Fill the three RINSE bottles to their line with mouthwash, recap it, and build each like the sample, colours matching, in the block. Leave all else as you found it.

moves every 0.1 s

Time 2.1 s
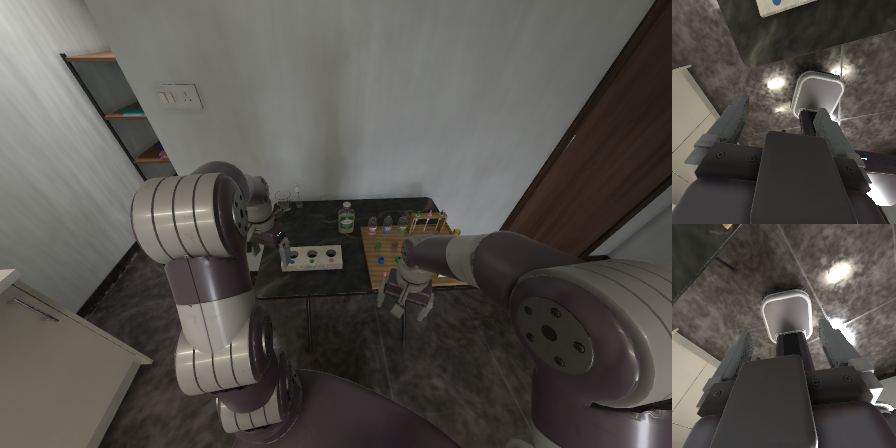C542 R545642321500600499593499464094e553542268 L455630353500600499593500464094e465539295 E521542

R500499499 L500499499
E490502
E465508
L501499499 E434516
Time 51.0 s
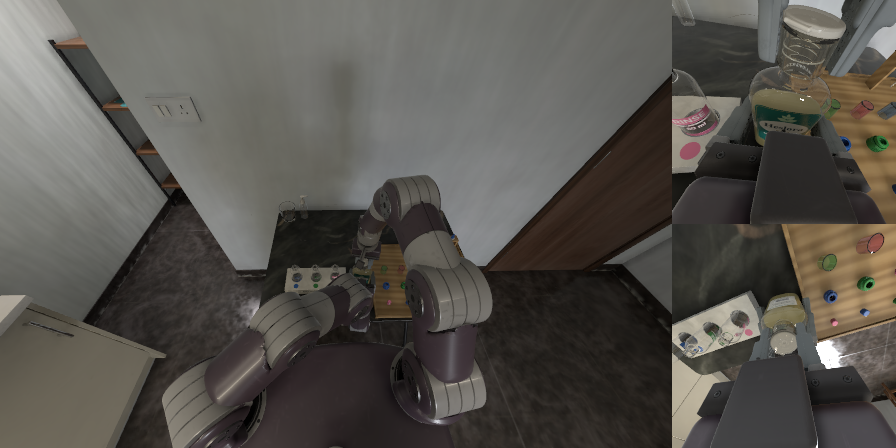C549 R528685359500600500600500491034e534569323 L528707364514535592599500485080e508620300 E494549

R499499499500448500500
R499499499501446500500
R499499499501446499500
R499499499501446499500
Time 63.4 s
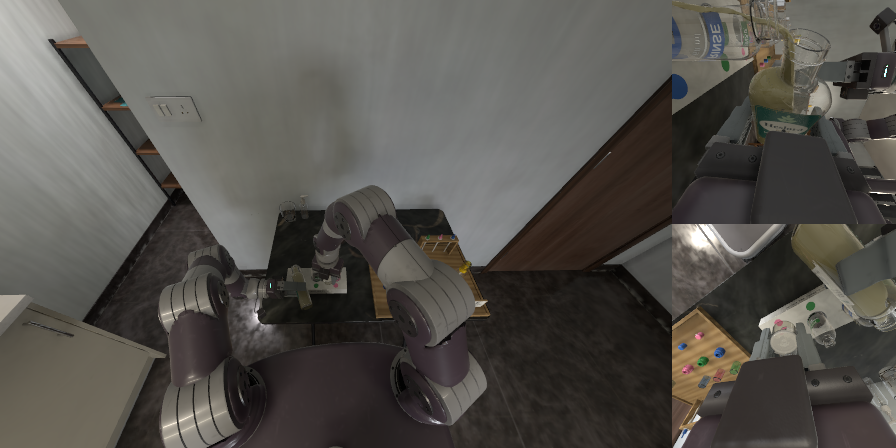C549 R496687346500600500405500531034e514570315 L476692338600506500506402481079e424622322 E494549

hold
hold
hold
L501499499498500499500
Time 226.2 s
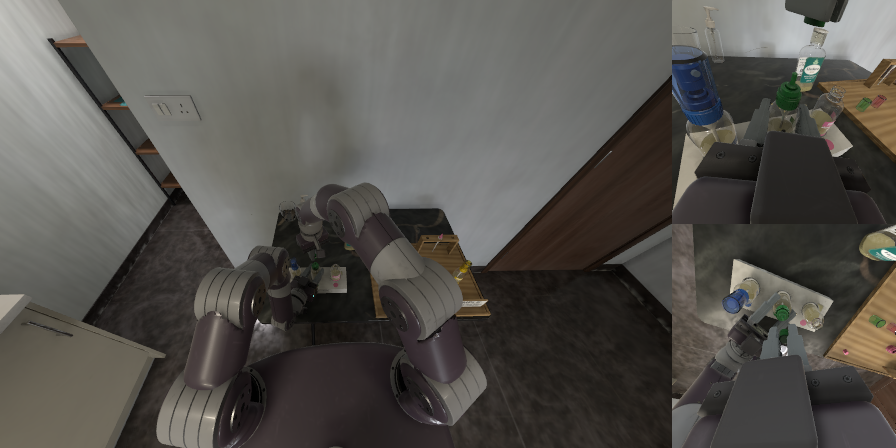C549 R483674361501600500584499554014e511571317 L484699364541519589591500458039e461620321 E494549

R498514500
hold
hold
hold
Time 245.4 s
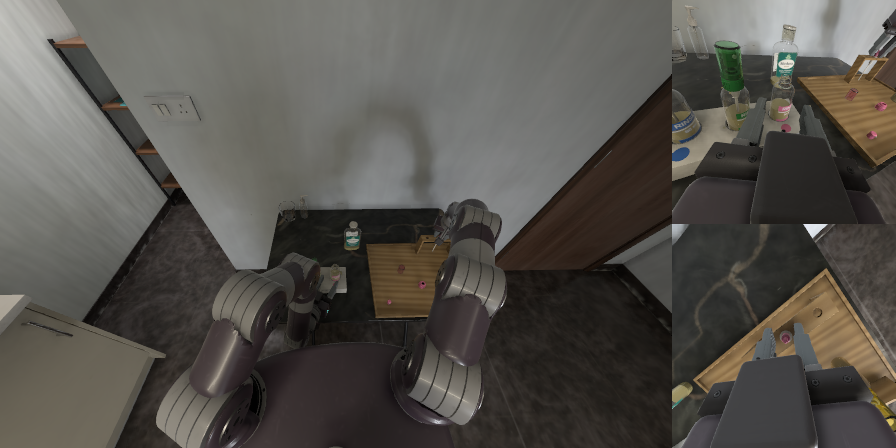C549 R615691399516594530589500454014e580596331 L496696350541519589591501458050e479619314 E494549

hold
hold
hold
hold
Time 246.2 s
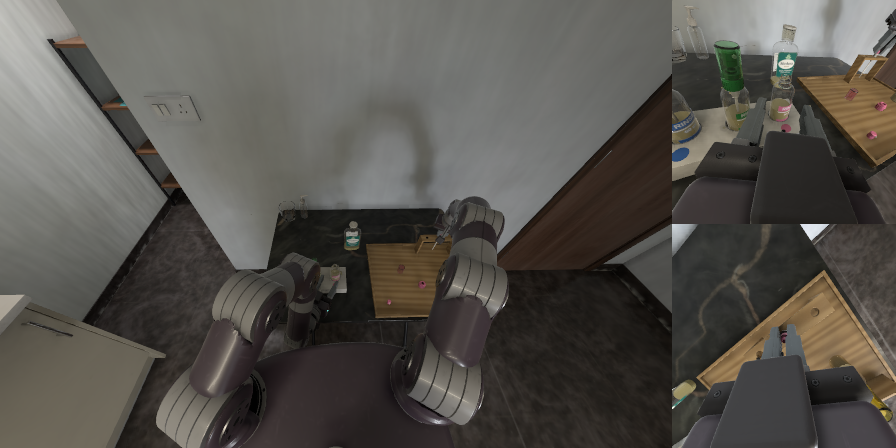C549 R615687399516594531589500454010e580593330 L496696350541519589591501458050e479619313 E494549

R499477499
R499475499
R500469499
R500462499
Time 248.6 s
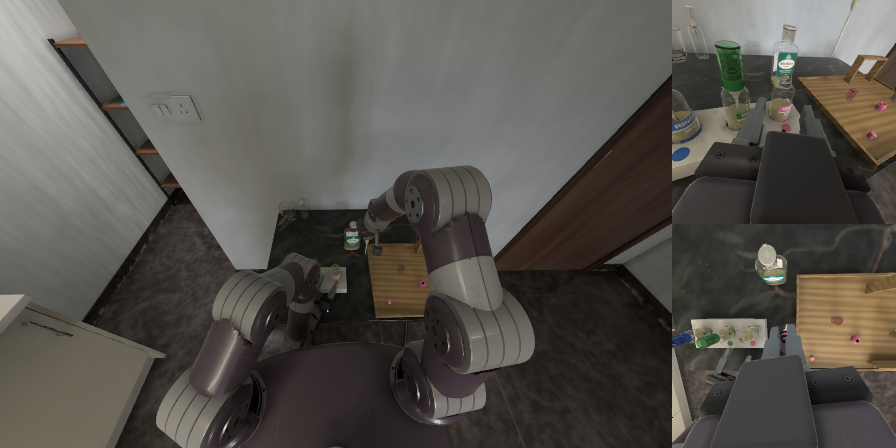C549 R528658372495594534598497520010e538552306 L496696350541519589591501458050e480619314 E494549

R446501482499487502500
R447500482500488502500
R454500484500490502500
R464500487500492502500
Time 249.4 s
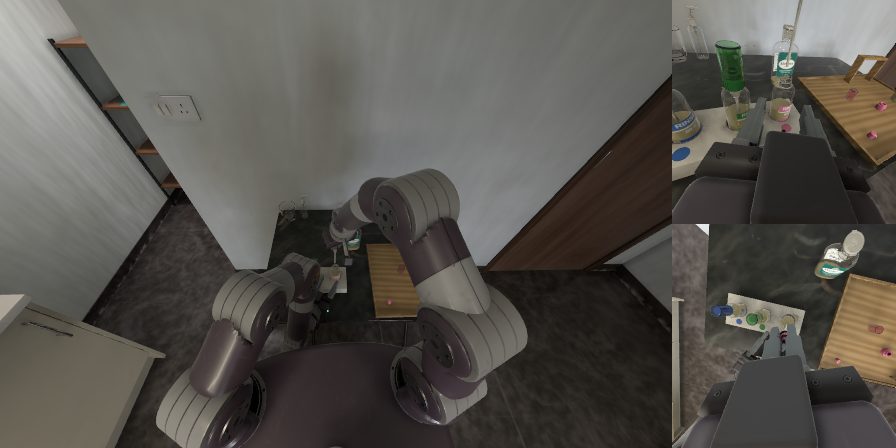C549 R502658363486594531592500540010e528552303 L496696350541519589591500458050e480619314 E494549

hold
hold
hold
hold
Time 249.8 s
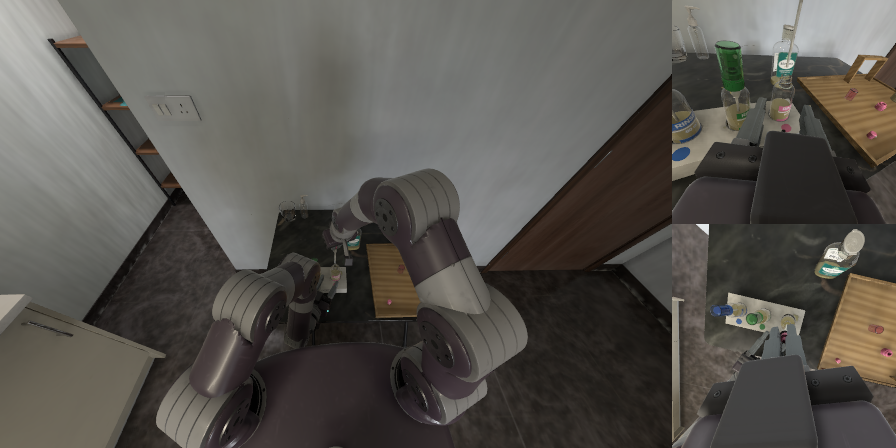C549 R502659363486594531592500540010e528552303 L496696350541519589591500458050e480619314 E494549

hold
R501499499
hold
hold
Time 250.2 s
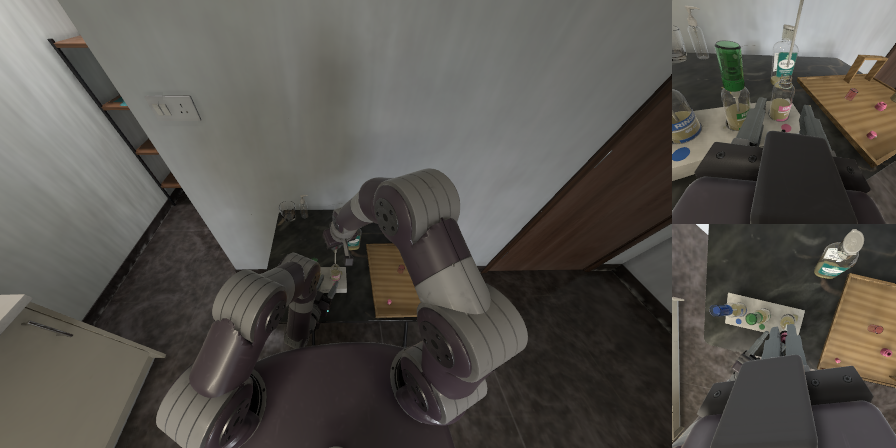C549 R502659363486594531592500540010e528552303 L496696350541519589591500458050e480619314 E494549

hold
R500505498499500499500
R501511496497500499500
R501520497498500499500
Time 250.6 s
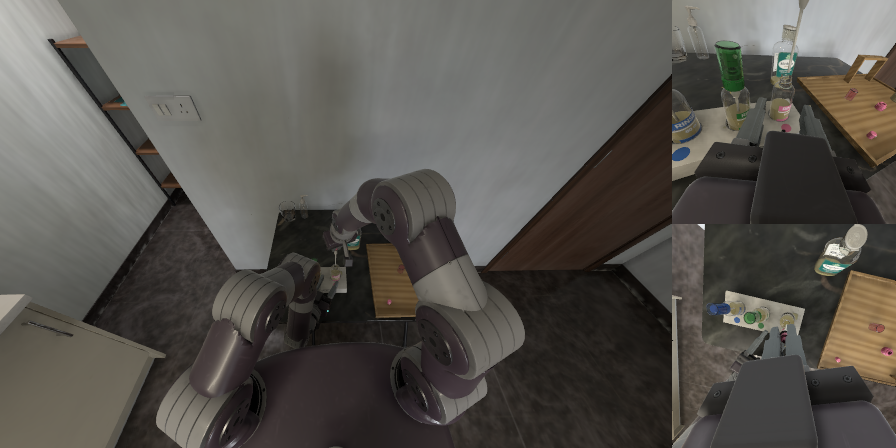C549 R502661363487595529592500540010e528554305 L496696350541519589591500458050e480619314 E494549

R500529499
R500536499
R500537499
R500532499
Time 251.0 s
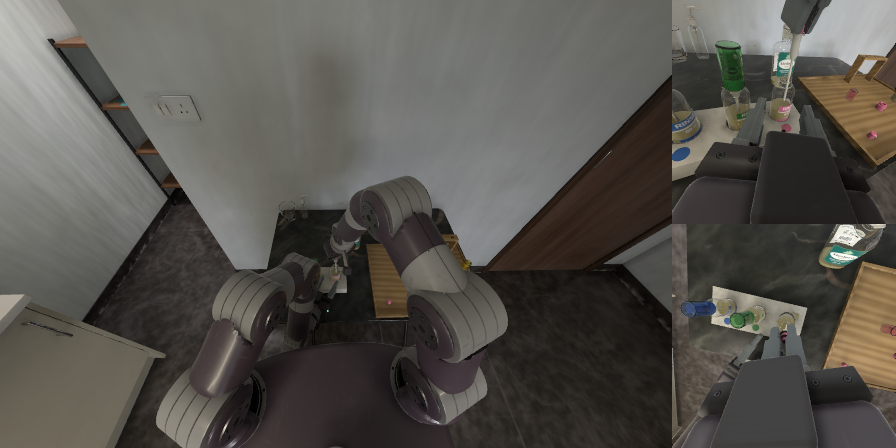C549 R502676363488595528592500540010e524563312 L496696350541519589591500458050e480619314 E494549

R500526499
R500522499
R500519499
R500512498500500500500
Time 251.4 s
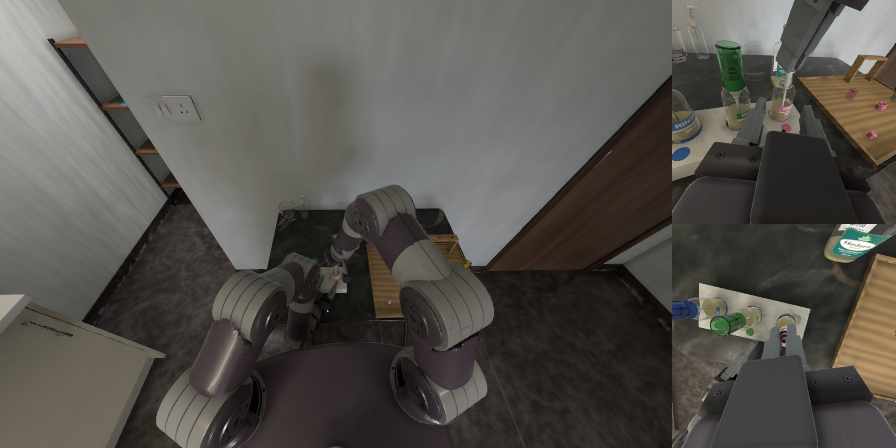C549 R502686363488595529592500540010e522570316 L496696350541519589591500458050e480619314 E494549

hold
hold
hold
hold
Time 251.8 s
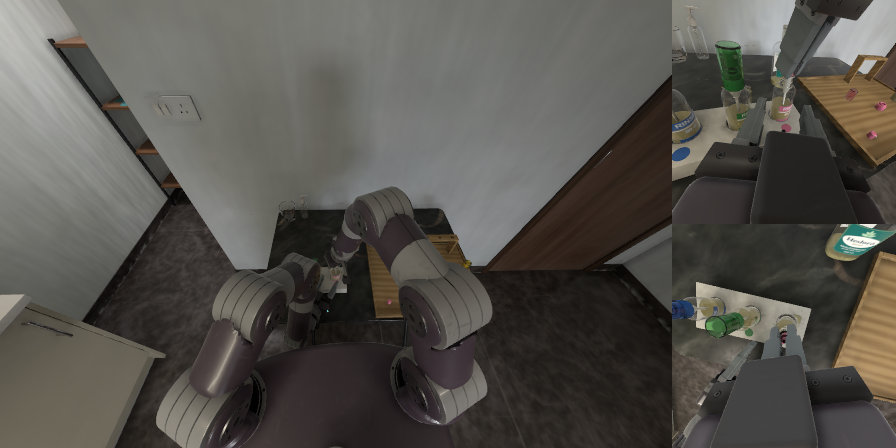C549 R502688362488595529592500540010e522571317 L496696350541519589591500458050e480619314 E494549

hold
hold
R499500500
hold
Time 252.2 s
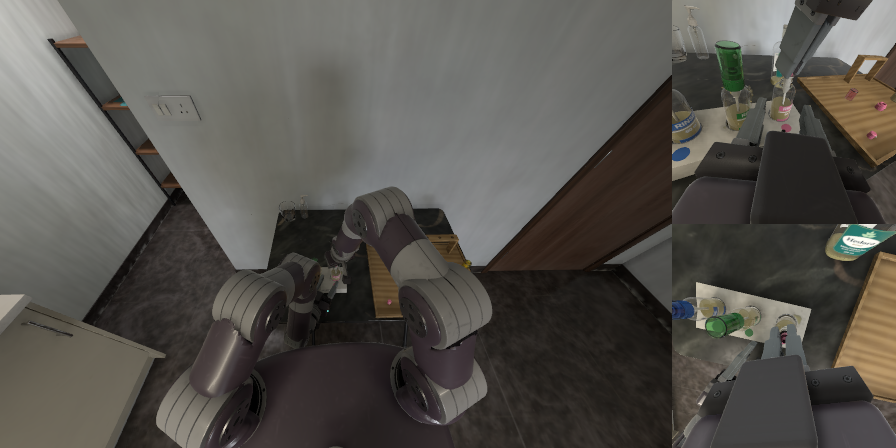C549 R502688363488595528592500540010e522571317 L496696350541519589591500458050e480619314 E494549

R499500499
R500500499
R500500499
R500500499500500500524
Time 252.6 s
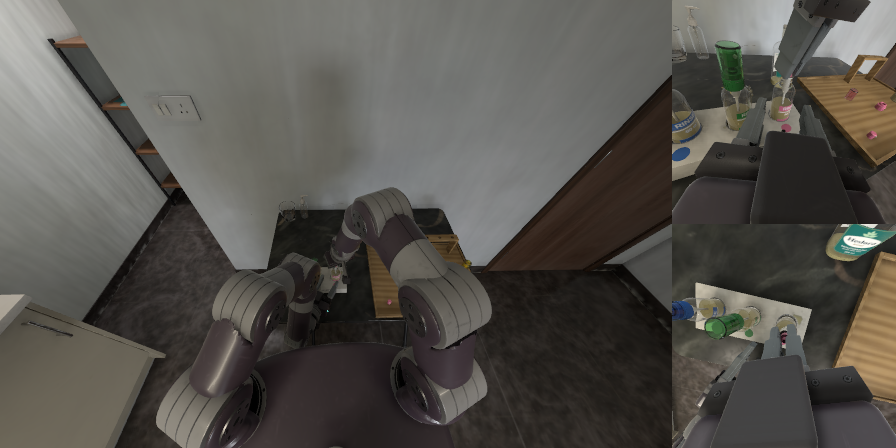C549 R502688363488595529592500540010e522572317 L496696350541519589591500458050e480619314 E494549

hold
hold
hold
R500496499
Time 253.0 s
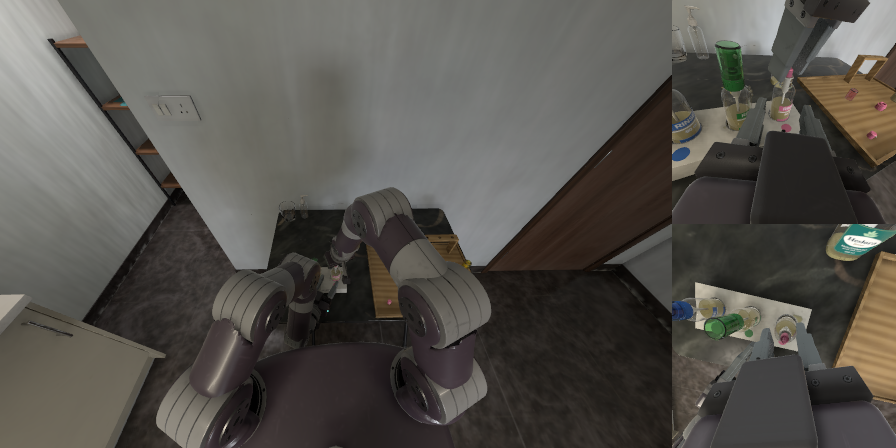C549 R502688363488595528592500540034e522572317 L496696350541519589591500458050e480619314 E494549

R500483499
R501471499500500500514
R511472498499503500500
R523480497498506499500
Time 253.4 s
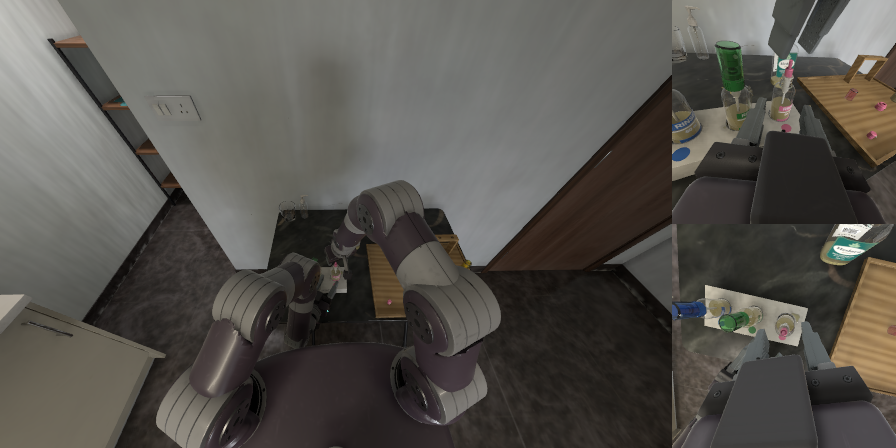C549 R504679363488595528592500539048e525564313 L496696350541519589591500458050e480619314 E494549

R536495497496510499500
R547508497495513499500
R552514496495514499500
R553514496495515498500
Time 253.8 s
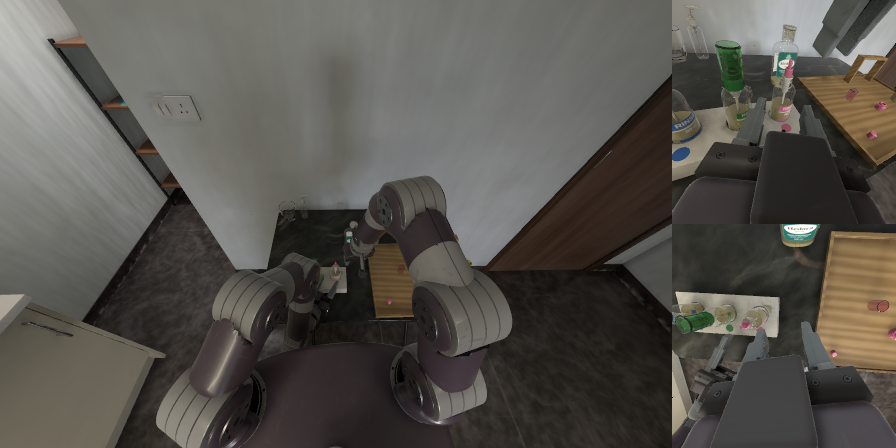C549 R522680361493597524597501522048e533564315 L496696350541519589591500458050e480619314 E494549

R553514495495515498500
R553514494495515498500
R552514495495515499500
R552514495495514499500
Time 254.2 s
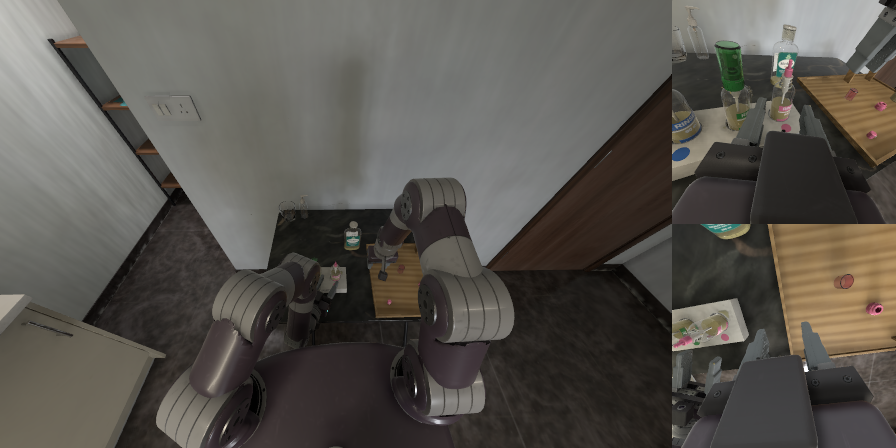C549 R544687359499599517600501500048e545567320 L496696350541519589591500458050e480619314 E494549

R553514495495514499500
R552514494495515500500
R551514494495515500500
R551514495495515500500
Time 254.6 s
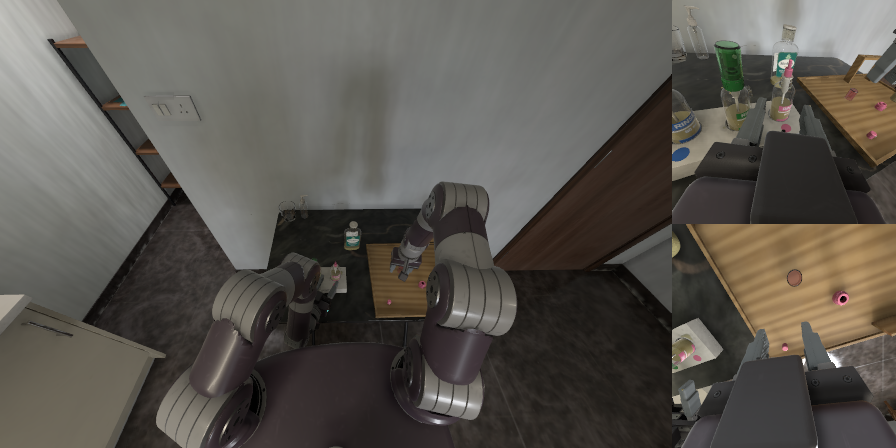C549 R563692358501600510598501482048e559573323 L496696350541519589591501458050e479619314 E494549

R551514495495515500500
R550514494496514500500
R547516494496513500500
R540520495497512500500
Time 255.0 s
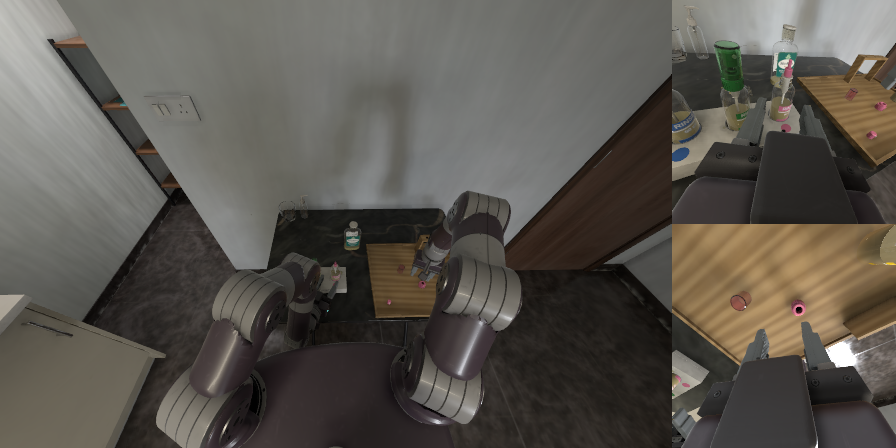C549 R587700355500600502591501459048e573581324 L496696350541519589591501458050e479619314 E494549

R524524497498507500500
R509525498
R502516499
R500505499
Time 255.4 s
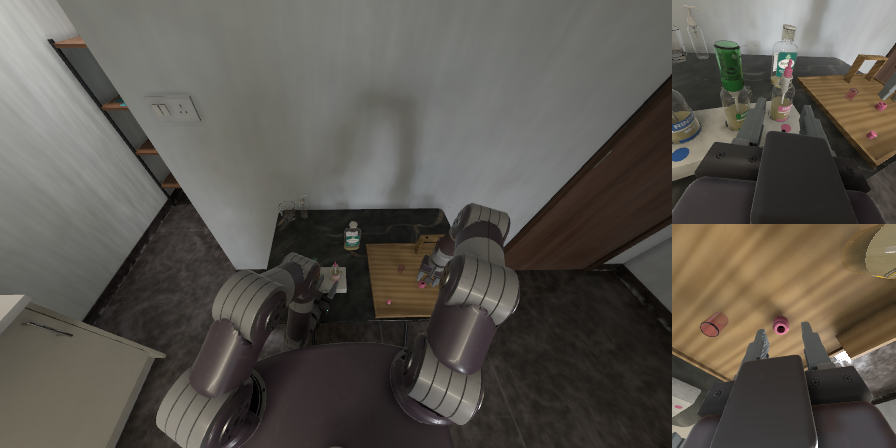C549 R593709355499600500589500454048e578590326 L496696350541519589591501458050e479619313 E494549

hold
hold
hold
R496508500 L503501509
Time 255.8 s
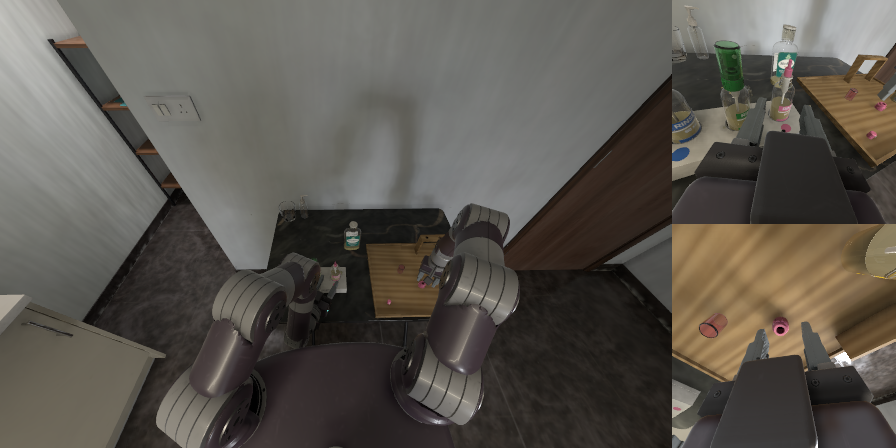C549 R593709355500600500589500454048e578591326 L496696350541519589591501458050e479619314 E494549

R494517500 L507503519500500499500
R495521500 L510504524
R497518500501500500460 L511504524
R499510499501500500460 L510503521
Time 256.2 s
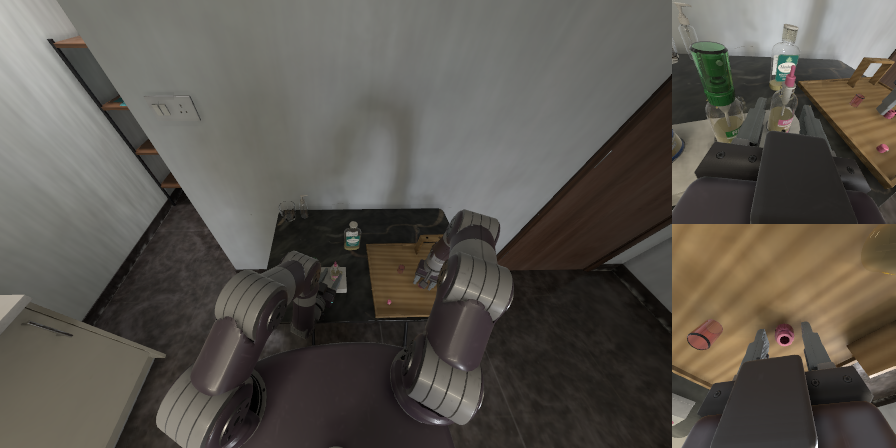C549 R592718355500600500589500454046e578598328 L500698359541518589591500458050e480620315 E494549

R500502499500500499460 L508502516
R499499499500500499490 L504501509
R499499499500500500490
R499499499500499500490
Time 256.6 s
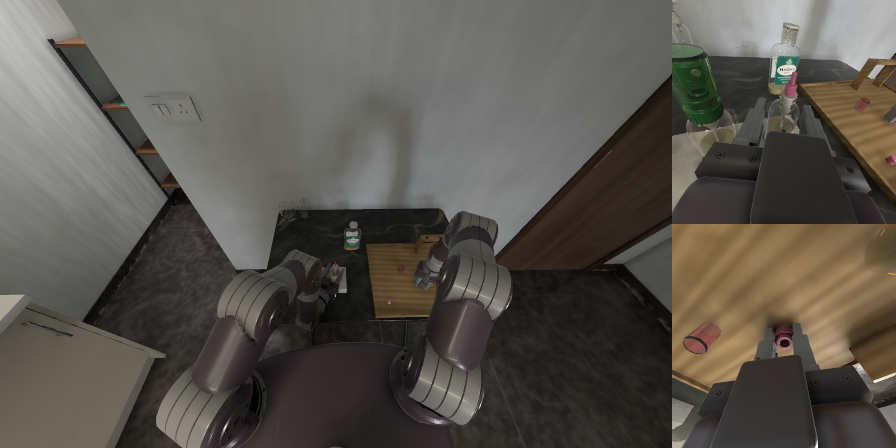C549 R592719355500600500589500454025e578598328 L503699364541519589591500458050e480620316 E494549

L499499499500500500460
L499499499500500500460
L499499499500500500460
hold
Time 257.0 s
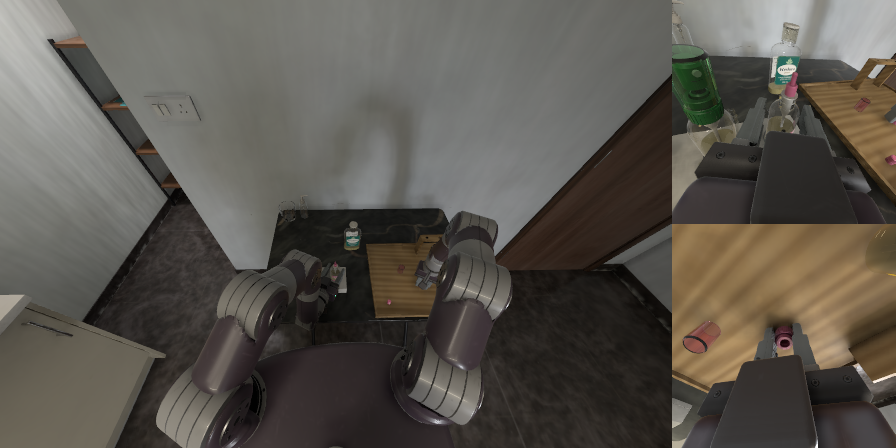C549 R592719355500600500589500454025e578598328 L502699364541519589591500458050e480620316 E494549

hold
L500499499500500500490
L500499499500500500490
L499499499500500500490
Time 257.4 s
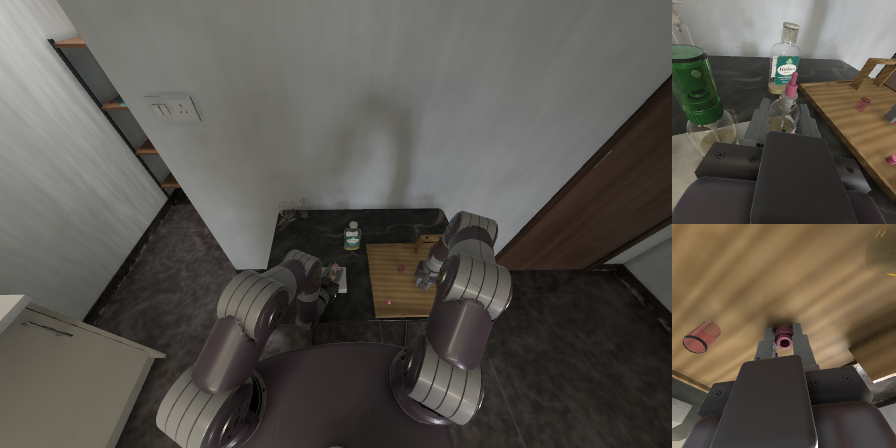C549 R592719355500600500589500454025e578598328 L503699364541519589591500458039e480620316 E494549

hold
hold
hold
hold
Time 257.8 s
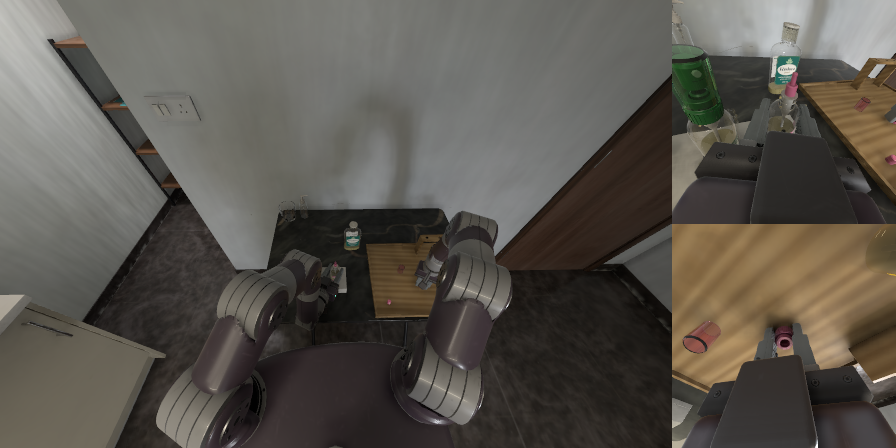C549 R592719355500600500589500454025e578598328 L502699364541519589591500458039e480620316 E494549

R500486499
R499473499
R493464499500496500500
R486462500500489500500
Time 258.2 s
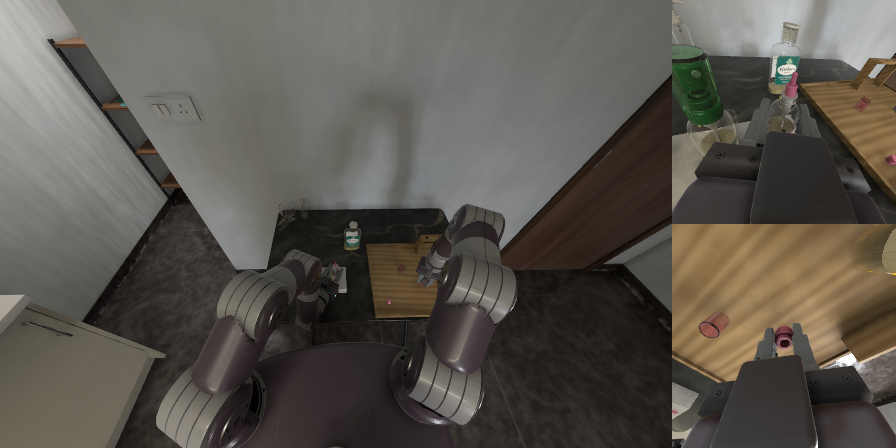C549 R591709355501600501590500456025e576590326 L502699364541519589591500458039e480620316 E494549

R472468502500478500500
R459477502499467500500
R452482502499461500500
R451483503499460501500
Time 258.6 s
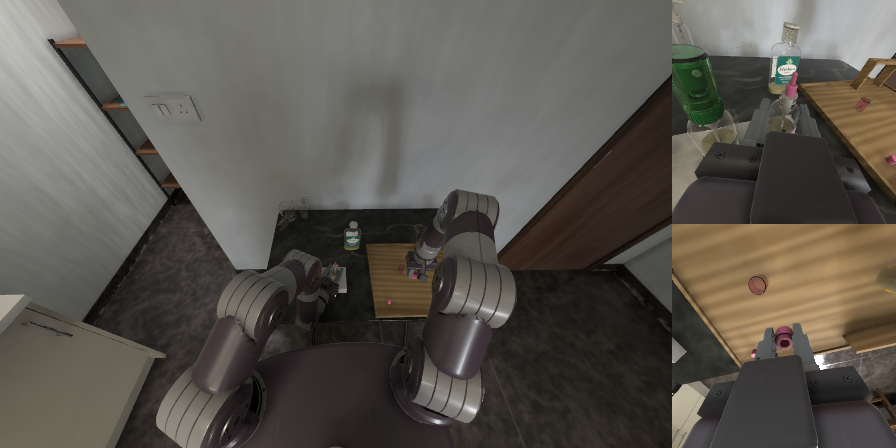C549 R578699356501600501600499491025e565579326 L502699365541519589591500458039e480620316 E494549

R451483503499460501500
R450483502500460500500
R450483502500460500500
R450483502499460501500
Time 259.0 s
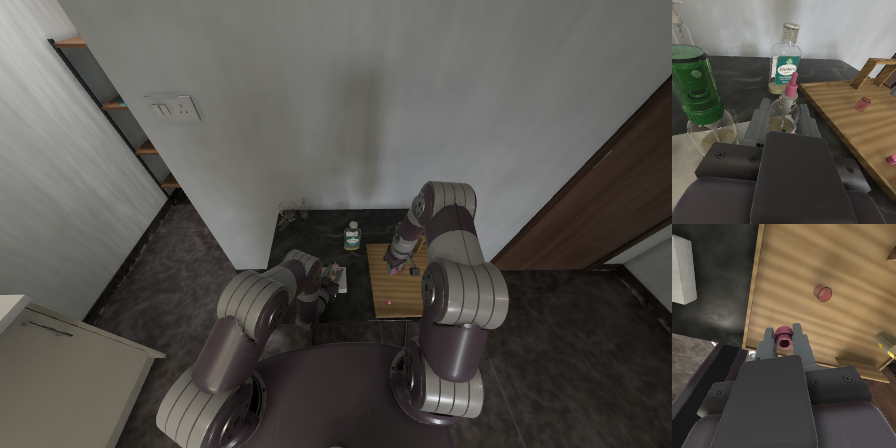C549 R555691358501600501583499555025e551573325 L503699364541519589591500458039e480620316 E494549

R450483503499460501500
R450483503500460500500
R451482503500460500500
R451483502500460501500
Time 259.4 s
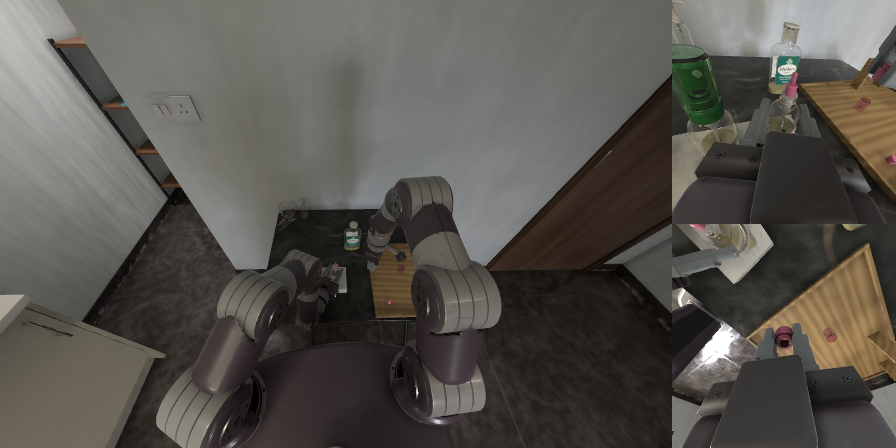C549 R537685359501600500545499589025e538568322 L503699364541519589591500458039e480620316 E494549

R450483502500460501500
R450483503500460501500
R451483503500460500500
R453485502500462500500
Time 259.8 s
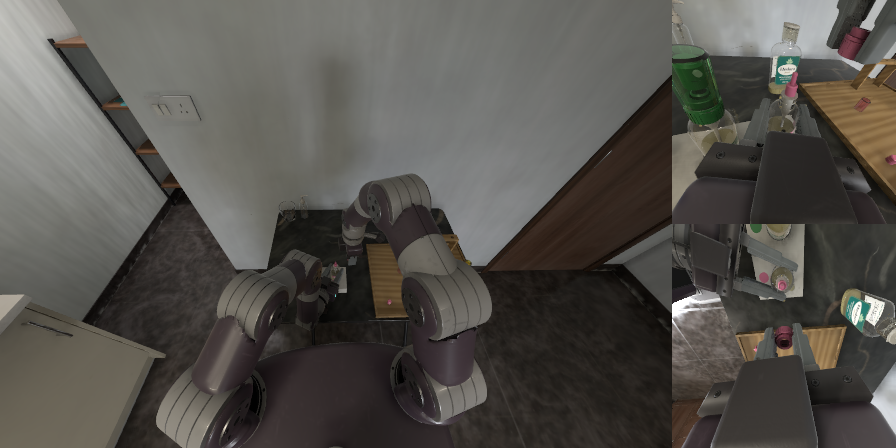C549 R514677361501600501480500598025e527566319 L503699364541519589591500458039e481620316 E494549

R462497501500470501500
R474512501500479501500
R487521501500489501500
R495524500
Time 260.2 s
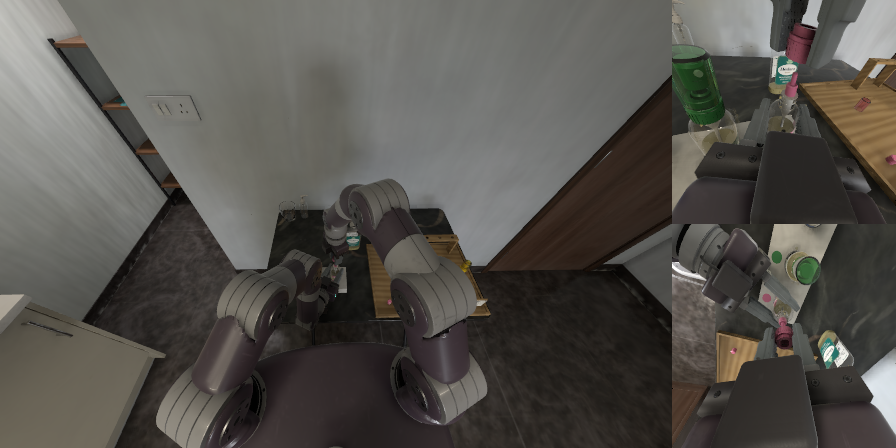C549 R503681362500600500449500586025e520570321 L503699364541519589591500458039e481620316 E494549

R499516499
hold
hold
hold
